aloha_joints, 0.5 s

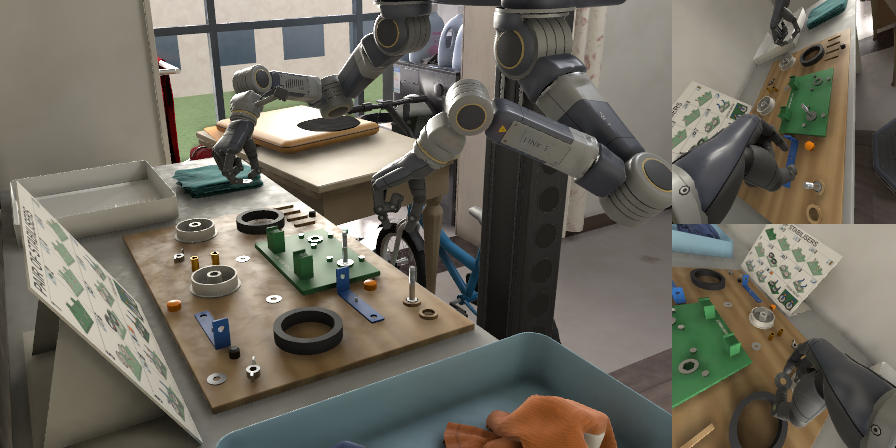R joints 69 54 -80 100 71 -67 -4, 478 -206 128, -10 20 -97, 87 49 1, 12, tips 16 27 107, 18 64 108, 6 44 66, -10 42 59, -21 41 53. L joints 94 48 -88 127 71 -81 -24, 347 210 151, 1 -1 -100, -64 77 -1, 12, tips 15 -28 124, 16 -66 126, 7 -43 71, -10 -40 64, -22 -40 58. Torso joints 600. Base. Camera 876 1076 555, -40 -84 -37, -90 44 -3
[1.635, 0.839, -1.529, 2.212, 1.233, -1.408, -0.413, 0.13, 0.015, -0.028, 0.124, 0.016, -0.066, 0.126, 0.007, -0.043, 0.071, -0.010, -0.040, 0.064, -0.022, -0.040, 0.058, 1.212, 0.949, -1.395, 1.741, 1.243, -1.175, -0.063, 0.12, 0.016, 0.027, 0.107, 0.018, 0.064, 0.108, 0.006, 0.044, 0.066, -0.010, 0.042, 0.059, -0.021, 0.041, 0.053, 0.600, 0.000, 0.000, 0.000]

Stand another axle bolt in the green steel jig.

[1.859, 0.955, -1.798, 2.191, 1.173, -1.153, -0.387, 0.13, 0.015, -0.028, 0.124, 0.016, -0.066, 0.126, 0.006, -0.043, 0.074, -0.010, -0.040, 0.066, -0.021, -0.039, 0.059, 1.210, 0.950, -1.394, 1.739, 1.243, -1.175, -0.064, 0.09, 0.016, 0.029, 0.105, 0.019, 0.060, 0.106, 0.006, 0.044, 0.066, -0.010, 0.042, 0.058, -0.021, 0.041, 0.053, 0.600, 0.000, 0.000, 0.000]
